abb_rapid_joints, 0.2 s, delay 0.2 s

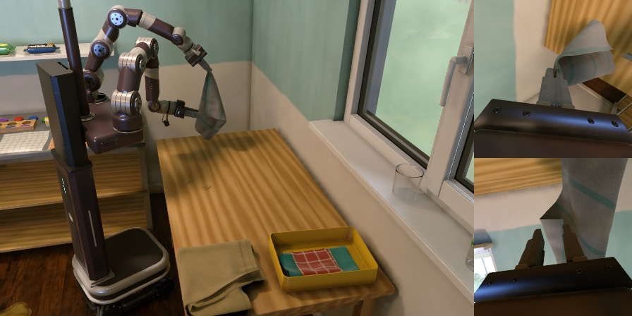R joints -39 33 34 116 57 -72 2, 464 -87 234, 89 -30 -34, 31 95 -2, 33. L joints -32 26 -4 95 -25 28 122, 554 -67 441, 62 -16 -77, -72 27 -64, 3. Torso joints 749. Base. Camera -583 -1749 1074, 54 69 -49, 79 -61 1
T_ROB_R: MoveAbsJ [-39.4,33.3,34.2,116.3,56.7,-72.0,1.9], vmax, fine, tool0;
T_ROB_R: g_MoveTo 33.2;
T_ROB_L: MoveAbsJ [-32.1,25.5,-4.1,94.6,-25.2,27.8,121.5], vmax, fine, tool0;
T_ROB_L: g_MoveTo 2.6;
Set_torso [748.8];
Set_base [0.0,0.0,0.0];

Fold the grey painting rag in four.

T_ROB_R: MoveAbsJ [-41.1,34.9,30.7,112.6,65.1,-69.3,-3.2], vmax, fine, tool0;
T_ROB_L: MoveAbsJ [-32.1,25.4,-4.1,94.7,-25.2,27.8,121.6], vmax, fine, tool0;
T_ROB_L: g_MoveTo 4.4;
Set_base [0.0,0.1,0.0];
